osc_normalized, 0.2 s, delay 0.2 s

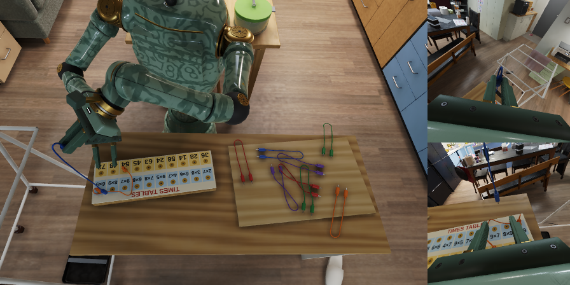R 567 -58 1031, 78 41 -48, 47 -88 0, 45. L 630 -2 1334, 70 -51 -50, -59 -81 0, 12. Base. Camera 763 375 1849, -45 -12 -89, -33 94 4

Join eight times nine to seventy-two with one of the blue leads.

[0.196, 0.086, 0.028, -0.014, 0.011, 0.000, 0.19, 0.000, 0.000, 0.000, 0.000, 0.000, 0.000, 1.00, 0.000, 0.000, 0.000]
